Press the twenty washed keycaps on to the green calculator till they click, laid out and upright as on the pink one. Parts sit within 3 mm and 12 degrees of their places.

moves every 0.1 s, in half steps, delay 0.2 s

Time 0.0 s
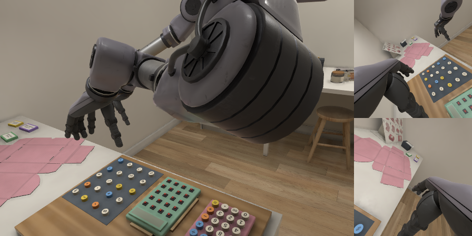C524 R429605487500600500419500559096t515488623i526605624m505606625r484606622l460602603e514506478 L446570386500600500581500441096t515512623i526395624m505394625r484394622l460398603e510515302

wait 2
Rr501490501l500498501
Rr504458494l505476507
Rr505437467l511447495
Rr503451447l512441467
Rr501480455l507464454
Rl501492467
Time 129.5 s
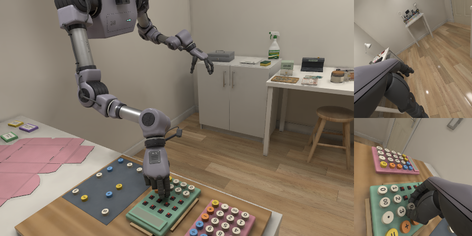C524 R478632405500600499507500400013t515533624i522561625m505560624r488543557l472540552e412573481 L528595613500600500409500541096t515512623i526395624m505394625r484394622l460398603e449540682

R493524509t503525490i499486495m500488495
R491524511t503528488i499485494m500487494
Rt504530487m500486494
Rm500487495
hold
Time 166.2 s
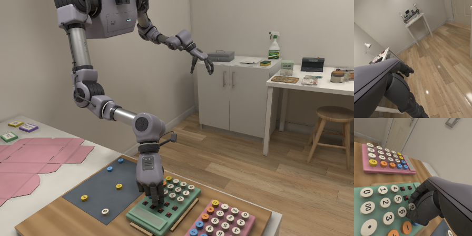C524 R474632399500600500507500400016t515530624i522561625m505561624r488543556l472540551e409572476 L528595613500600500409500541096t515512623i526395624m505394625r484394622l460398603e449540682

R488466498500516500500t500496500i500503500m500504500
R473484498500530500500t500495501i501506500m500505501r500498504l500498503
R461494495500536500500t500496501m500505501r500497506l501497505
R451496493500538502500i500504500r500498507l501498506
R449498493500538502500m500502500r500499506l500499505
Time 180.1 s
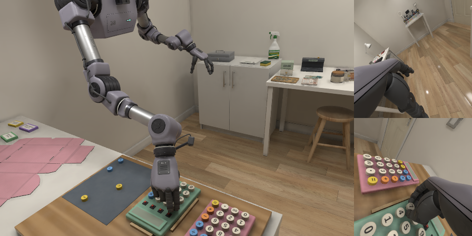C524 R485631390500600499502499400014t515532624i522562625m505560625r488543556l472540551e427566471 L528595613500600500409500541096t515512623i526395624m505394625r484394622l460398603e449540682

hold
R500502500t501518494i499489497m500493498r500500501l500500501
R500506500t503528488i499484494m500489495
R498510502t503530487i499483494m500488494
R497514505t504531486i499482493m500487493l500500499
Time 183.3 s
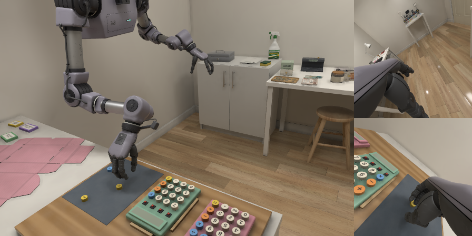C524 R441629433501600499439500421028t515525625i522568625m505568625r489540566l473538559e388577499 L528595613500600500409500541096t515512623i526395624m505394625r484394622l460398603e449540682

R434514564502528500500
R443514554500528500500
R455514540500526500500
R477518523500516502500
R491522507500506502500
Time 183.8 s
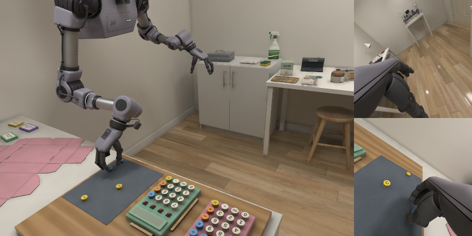C524 R425632448501600499420500439028t515525625i522568625m505568625r489540566l473538559e377575510 L528595613500600500409500541096t515512623i526395624m505394625r484394622l460398603e449540682

R500520500
R500512498
hold
R502500500
hold
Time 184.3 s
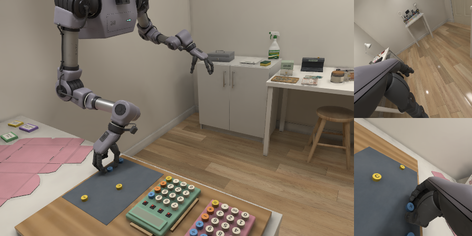C524 R423636449500600499419499442028t515525625i522568625m505568625r489540566l473538559e378575510 L528595613500600500409500541096t515512623i526395624m505394625r484394622l460398603e449540682

hold
R500502500502500500500t500503500i500499500m500498500
Rt500506500i500495500m500495500
R500502500t500506500i499492500m500495500
Rt500506500i500495500m500495500
Rt500506499i500495500m500495500
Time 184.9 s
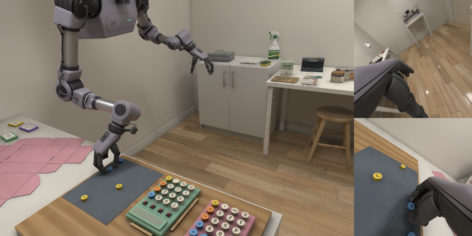C524 R424636449500600500419500442019t515529625i522563625m505563625r489540566l473538559e378575510 L528595613500600500409500541096t515512623i526395624m505394625r484394622l460398603e449540682

Ri500499499m500499499
R498500500t501509497i500497498m500498498r500500498l500500498
R498496500500498500500t502513496i500495498m500496498r500500497
R498484500500488500500t501511497r500500497l500500497
R502472498500478500500t501509497i499493498m500495498r500500497
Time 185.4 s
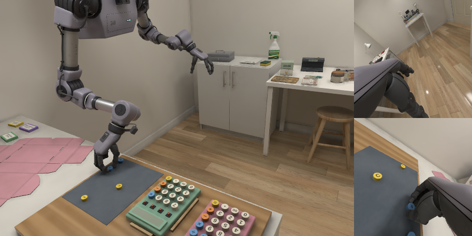C524 R424636449500600500420500440014t515533624i522563625m505561625r489540564l473538558e378575510 L528595613500600500409500541096t515512623i526395624m505394625r484394622l460398603e449540682

R514474482500472500500r500500497l500500498
R531480461500466500500r500500497l500500498
R546482439500464500500
R555484428500464500500i500494499r500501497l500501498
R560484423500464500500
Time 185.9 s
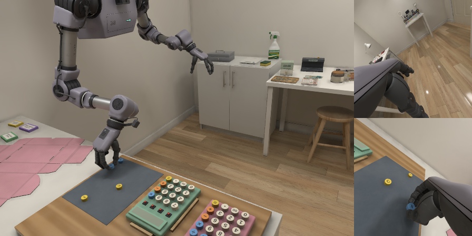C524 R429630442500600501438500422014t515532624i522562625m505561624r489540560l473538555e376574506 L528595613500600500409500541096t515512623i526395624m505394625r484394622l460398603e449540682

R560484423500462498500m500496499r500501498l500501498
R560486423498464498500
R556490426498464500500r500501499l500501498
R558492425500464500500
R558494423500464498500
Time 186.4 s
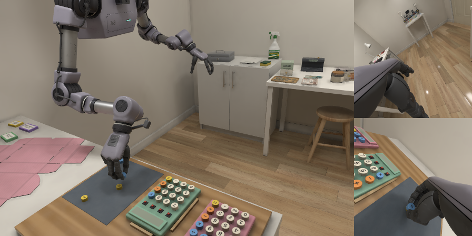C524 R445627421500600500468500405014t515532624i522562625m505561625r488542557l472539552e384574489 L528595613500600500409500541096t515512623i526395624m505394625r484394622l460398603e449540682

R558498423500466498500
R557502428500466498500
R548506439498464498500
R536508453498466500500
R519512475500480500500
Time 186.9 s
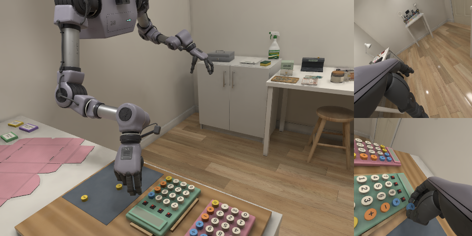C524 R461627400500600500504500400014t515532624i522562625m505561625r488542556l472540551e394571475 L528595613500600500409500541096t515512623i526395624m505394625r484394622l460398603e449540682

R509514491500492498500
R500514502
R498510502
hold
hold
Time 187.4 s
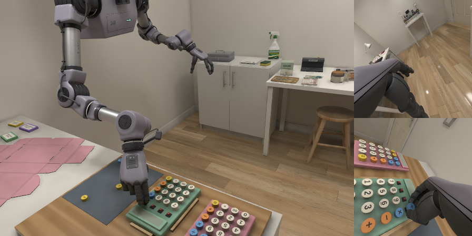C524 R463629398500600500510500401014t515532624i522562625m505561625r488542556l472540551e396571473 L528595613500600500409500541096t515512623i526395624m505394625r484394622l460398603e449540682

hold
R500502502500508500500
R500506502498514502500
R502510500498512502500
R500510500500504500500
R498506500
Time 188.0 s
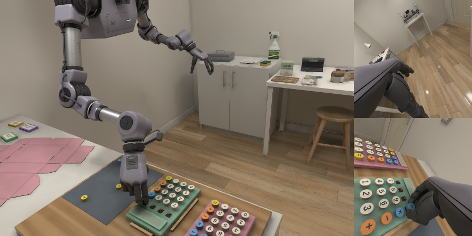C524 R463630398500600500504500400014t515532624i522562625m505561625r488542556l472540551e399572474 L528595613500600500409500541096t515512623i526395624m505394625r484394622l460398603e449540682

R498504500
hold
hold
R500502500t502512497i499492497m500494498r500501500
R500504500t503522492i499487495m500490495l500500501
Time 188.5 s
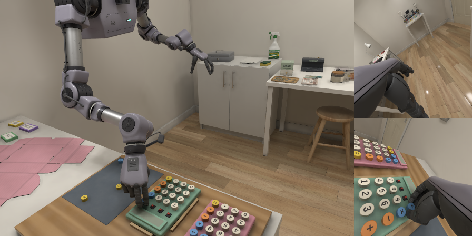C524 R463632398500600500503500400014t515532624i522562625m505561625r488542556l472540551e399572475 L528595613500600500409500541096t515512623i526395624m505394625r484394622l460398603e449540682

R498508502t504529488i499484493m500487493
R497514506t504530488
R495520509t504530487i499484494l500500499
R493526511i499485494
R491526511m500488495
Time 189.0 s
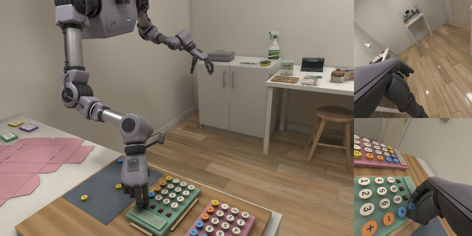C524 R463632398500600499504499400012t515533624i522560624m505559623r488543556l472540552e399572475 L528595613500600500409500541096t515512623i526395624m505394625r484394622l460398603e449540682

Rt504531487i499486495
hold
hold
R497512506t502516495i499493498m500494498
R498504502500500500500t500499500i500499500m500499500
R500502500i500500499m500500499
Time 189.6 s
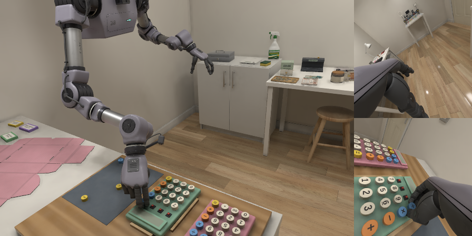C524 R463632398500600499504499400012t515533624i522561625m505560624r488543556l472540551e399572475 L529595613500600500409500541096t515512623i526395624m505394625r484394622l460398603e449540682

hold
Rt500500499i500501500m500501500
R498498502m500501500
R500480502t500496500i500505501m500506501
R500464498t500494500i501507500m500508501r500498504l500499504
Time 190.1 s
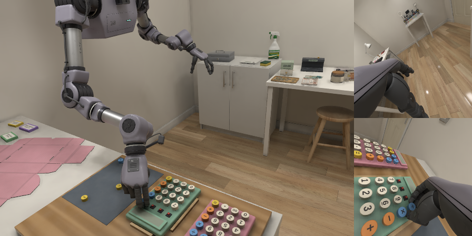C524 R463632398500600498504498400017t515530624i522562624m505561623r488543556l472540551e399572475 L528595613500600500409500541096t515512623i526395624m505394625r484394622l460398603e449540682

R499470480t500496501i501506501m500507502r500499505l501498505
R495488466i500502500m500502501r500499505l501498506
R498502470r500499505l500499505
R498510484i500499500r500499504
R498518498r500499503
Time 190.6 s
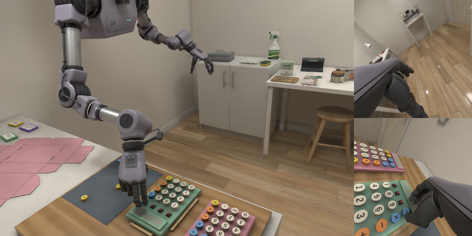C524 R462627393500600498504498400028t515525624i522569625m505569625r489541563l473537558e398570471 L528595613500600500409500541096t515512623i526395624m505394625r484394622l460398603e449540682

R497522505
R495526509
R494532513
Rt502501500
R491530511
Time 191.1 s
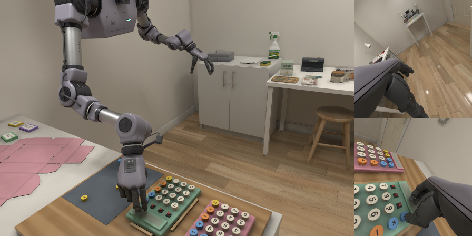C524 R462629392501600498504498400029t513525624i522569625m505568625r489540566l473538559e399570471 L528595613500600500409500541096t515512623i526395624m505394625r484394622l460398603e449540682

Rt503500501
R491530509498502502500t503500501
Rt504500502
R493528511t504500502
R495520509
R497512506t504499501
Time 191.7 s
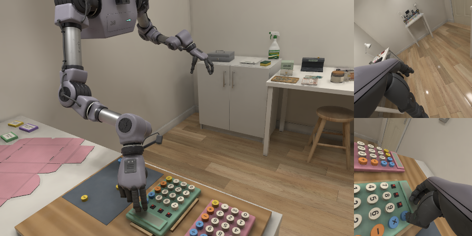C524 R462629393501600499504499400027t514526624i522569625m505568625r489540566l473538559e399570471 L528595613500600500409500541096t515512623i526395624m505394625r484394622l460398603e449540682

R500506502
R502500500
R502494502t503497501
R501486504
R491486521498498500500t498500500
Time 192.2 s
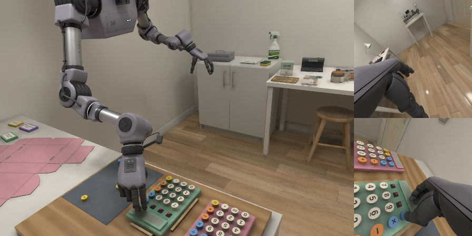C524 R462629393500600499504499400028t518525625i522569625m505568625r489540566l473538559e399570471 L528595613500600500409500541096t515512623i526395624m505394625r484394622l460398603e449540682

R480490545500494500500t497501499
R467496569502492500500
R461498582500492500500
R460500588500492500500
R460502588502494500500
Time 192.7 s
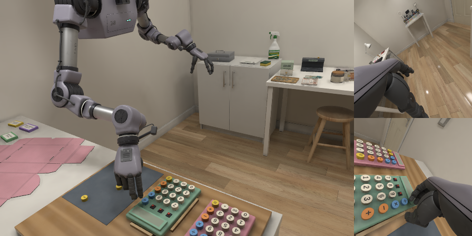C524 R455626409500600498510498400028t515525624i522569625m505568625r489540566l473538559e386571478 L528595613500600500409500541096t515512623i526395624m505394625r484394622l460398603e449540682

R459504586502494500500
R461508586502492502500
R460510590502492502500
R460512588502492500500
R458514589502492500500
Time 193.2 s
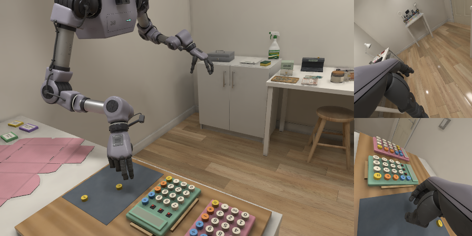C524 R444627433500600499516499401028t515525624i522569625m505568625r489540566l473538559e370571495 L528595613500600500409500541096t515512623i526395624m505394625r484394622l460398603e449540682

R460516588500494500500
R461514586500494500500
R461516584502492500500
R466516573502492500500
R474516558502492500500
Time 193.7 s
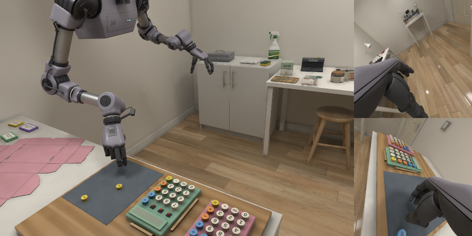C524 R435631454500600499522499402028t515525624i522569625m505568625r489540566l473538559e360566520 L528595613500600500409500541096t515512623i526395624m505394625r484394622l460398603e449540682

R488518530
R495524511
R500520500
R500512500
hold
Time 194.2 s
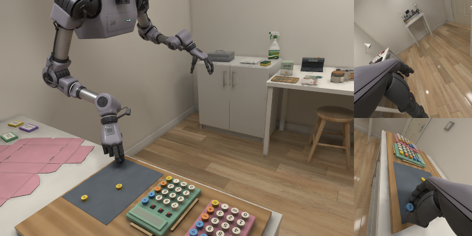C524 R431636462500600500525500403028t515525624i522569625m505568625r489540566l473538559e359564528 L528595613500600500409500541096t515512623i526395624m505394625r484394622l460398603e449540682

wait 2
R500502498t500503500i500496500m500497500
R499504496t500507500i500495500m500494500
Rt500505500i500495500m500494500
Rt500504500i499495500m500496500
Rt500504500i499495500m500496500
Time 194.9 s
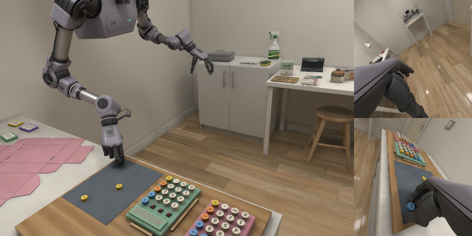C524 R431637462500600500525500403018t515530624i522564625m505563625r489540566l473538559e359564527 L528595613500600500409500541096t515512623i526395624m505394625r484394622l460398603e449540682

Rt500501499i500499499m500499500
R498500502t501506498i500498499m500499499r500500499
R498496502500502500500t501510497i500496498m500497498r500500497l500500497
R500482500500510500500t501511497i500494498m500496498
R503472495500516500500r500500497
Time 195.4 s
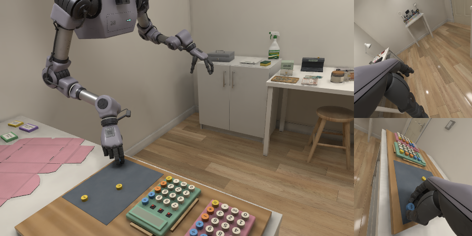C524 R431636462500600500525500403015t515532624i522563625m505561625r489540564l473538558e359564528 L528595613500600500409500541096t515512623i526395624m505394625r484394622l460398603e449540682

R513474478500512500500r500500497l500500498
R524482456500506500500l500500498
R537484432r500500497l500500498
R547484417500502500500l500501498
R549486413498502500500r500501497l500501498
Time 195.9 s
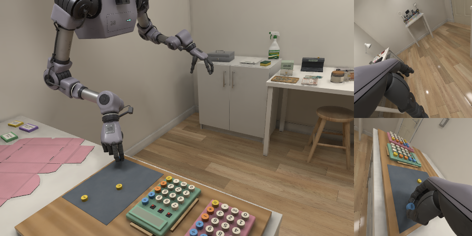C524 R436630453500600500516500401014t515532624i522562625m505561624r489540560l473538554e363568519 L528595613500600500409500541096t515512623i526395624m505394625r484394622l460398603e449540682

R548486411498504500500
R549486413
R549488413500502500500r500501499l500501499
R549490413500502500500
R549492415500502500500
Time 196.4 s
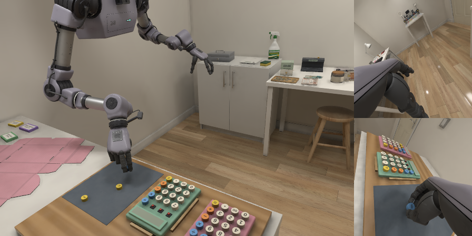C524 R449627429500600500514500401014t515532624i522562625m505561624r488541557l473539552e374572495 L528595613500600500409500541096t515512623i526395624m505394625r484394622l460398603e449540682

R549494413498504500500
R549496413
R549500413500502500500
R549502415500502500500
R539504430498502500500
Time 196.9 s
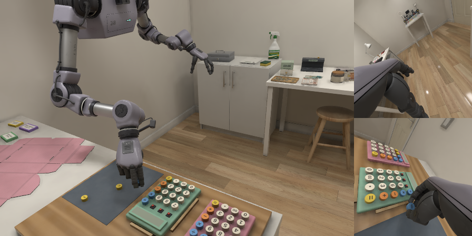C524 R461626408500600500512500401014t515532624i522562625m505561624r488542556l472539552e392572477 L528595613500600500409500541096t515512623i526395624m505394625r484394622l460398603e449540682

R529508448498502500500
R516512470
R507514489
R500512502
R500508502
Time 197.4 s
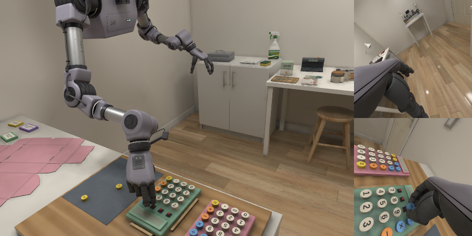C524 R469628393500600500510500401014t515532624i522562625m505561624r488542556l472539552e404570471 L529595613500600500409500541096t515512623i526395624m505394625r484394622l460398603e449540682

R500504500
hold
hold
R502504502500502500500
R503506504
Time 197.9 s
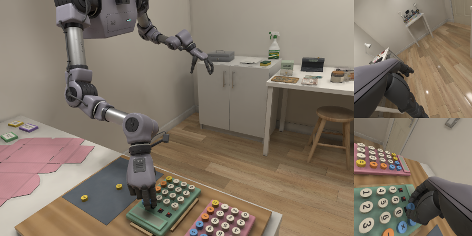C524 R469629393500600500510500401014t515532624i522562625m505561624r488542556l472539552e405570471 L528595613500600500409500541096t515512623i526395624m505394625r484394622l460398603e449540682

R502508502
R500510500
R500508500
hold
hold
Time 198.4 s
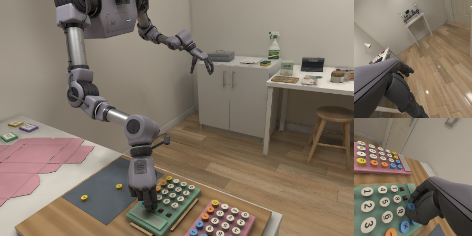C524 R469631393500600500509500400014t515532624i522562625m505561624r488542556l472539552e406571472 L528595613500600500409500541096t515512623i526395624m505394625r484394622l460398603e449540682

hold
R500502500t502517494i499490497m500492497r500501500
R500504500t503527489i499485495m500487494
R498510502t503529488i499484495m500486494
R497514506l500501499
R495520509t504529487i499485494
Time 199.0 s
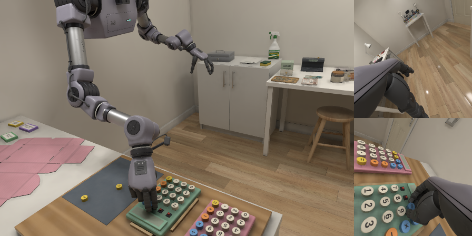C524 R469632393500600500509500400012t515533624i522561625m505560624r488543556l472539552e406571472 L528595613500600500409500541096t515512623i526395624m505394625r484394622l460398603e449540682

R493526511
R494526513
hold
hold
R495516509t503522491i499489496m500490496
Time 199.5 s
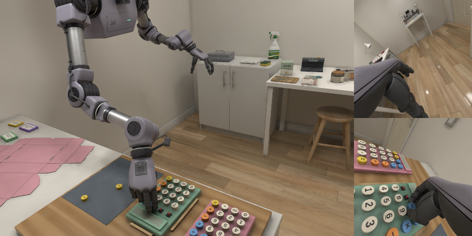C524 R469633393500600498510498400012t515534623i522561625m505560624r488543556l472540551e406571473 L529595613500600500409500541096t515512623i526395624m505394625r484394622l460398603e449540682

R497510505t501508498i500496499m500496499
R498504502t500499500i500499500m500499500
R500496500i500501500m500501500
R500480502t500500499
R496466503t500500499m500501500
R476468505t500497500i500502499m500502499
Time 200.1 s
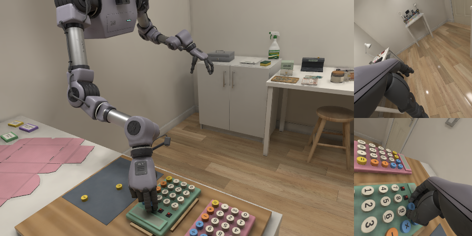C524 R469631394500600500509500400016t515532623i522563625m505563625r488543556l472540551e406571472 L528595613500600500409500541096t515512623i526395624m505394625r484394622l460398603e449540682

R455482512t500494501i500505500m500505500r500499504l500499503
R432494521r500498506l500499504
R419498525m500503501r500498507l500499504
R415500526t500498501m500502501r500499505l500499504
R413504526r500499503l500499504
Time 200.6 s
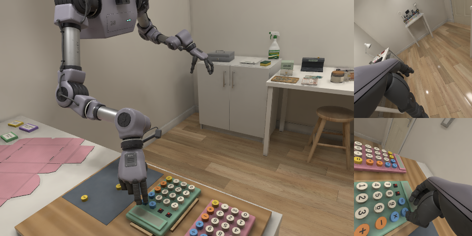C524 R456626398500600500509500400026t515526624i522567625m505567625r489541562l473539555e388569472 L528595613500600500409500541096t515512623i526395624m505394625r484394622l460398603e449540682

R415508526i500501500r500500502l500499504
R411510526
R411512526r500500501
R417514526
R417516526
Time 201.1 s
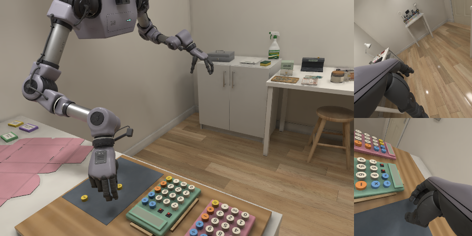C524 R434628404500600500509500400028t515525625i522568625m505568625r489540566l473538560e361558471 L528595613500600500409500541096t515512623i526395624m505394625r484394622l460398603e449539682

R415518526
R428516522
R444516518
R469520508
R490524501
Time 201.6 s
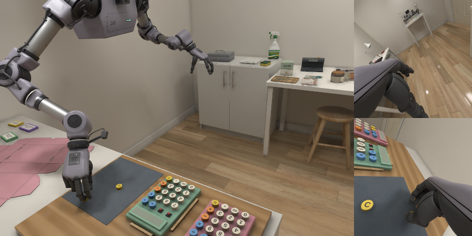C524 R413632411500600500509500400028t515525625i522568625m505568625r489540566l473538560e346545471 L528595613500600500409500541096t515512623i526395624m505394625r484394622l460398603e449540682

R502520500
R500512502
R500504500
hold
hold
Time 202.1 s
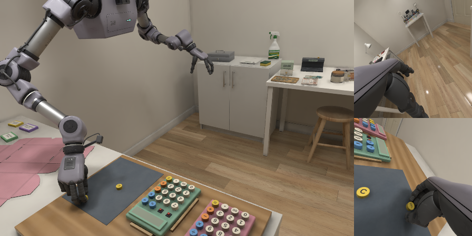C524 R411636412500600500509500400028t515525625i522568625m505568625r489540566l473538560e347548473 L528595613500600500409500541096t515512623i526395624m505394625r484394622l460398603e449540682

hold
R500502498t500505500i500498501m500496500
Rt500506500i499495500m500495500
R500502498t500506500i499494500m500495500
Rt500506500i499494500m500495500
Rt500506500i500495500m500495500
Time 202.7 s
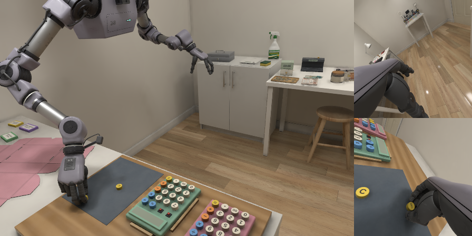C524 R411636411500600500509500400019t515530625i522564625m505563625r489540566l473538560e347548473 L528595613500600500409500541096t515512623i526395624m505394625r484394622l460398603e449540682

Rt501504499i500499500m500499500
R498502500500500500500t501508497i500498498m500499498r500500498l500500499
R498498500t502512496i500496498m500497498r500500497l500500497
R500484500i500495498m500496498r500500497
R504470499t501510497i499494498m500495498r500500497l500500498
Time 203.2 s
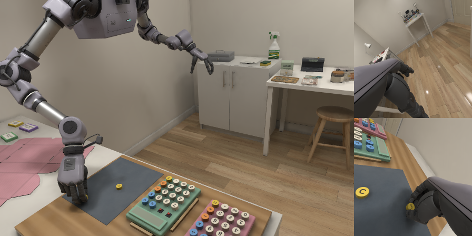C524 R411636411500600500509500400014t515533624i522563625m505562625r489540564l473538558e347548473 L528595613500600500409500541096t515512623i526395624m505394625r484394622l460398603e449540682

R525472491r500500497l500500498
R548480483t500506498i500495499m500496499r500500497l500500498
R575484476r500500497l500500498
R589484470t500507498i500496499r500501497l500501498
R596482467m500497499l500501498
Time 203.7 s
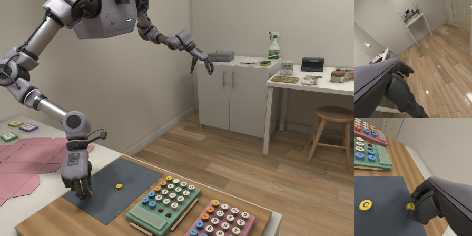C524 R422630407500600500509500400014t515532624i522562625m505561625r489540559l473538554e351549470 L528595613500600500409500541096t515512623i526395624m505394625r484394622l460398603e449540682

R599482468
R595486469t501508498r500501499l500501498
R594490467
R596492467
R597496469
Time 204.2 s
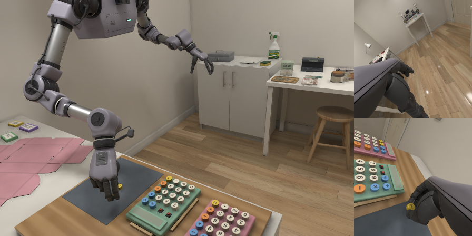C524 R449626398500600500509500400014t515532624i522562625m505561625r488542557l472540552e376565470 L528595613500600500409500541096t515512623i526395624m505394625r484394622l460398603e449540682

R597498469t501509498i500496499m500496498r500501499
R595500469t501510498i500495499
R581504473t501511497m500495498
R562508479i500494498l500501499
R533512487
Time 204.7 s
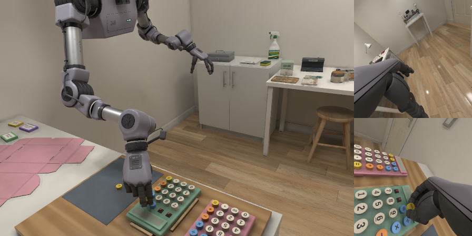C524 R472626390500600501509501400014t515533624i522562625m505561625r488543556l472540551e407569469 L529595613500600500409500541096t515512623i526395624m505394625r484394622l460398603e449540682

R511514494
R498514500
R498508502
hold
R500502500
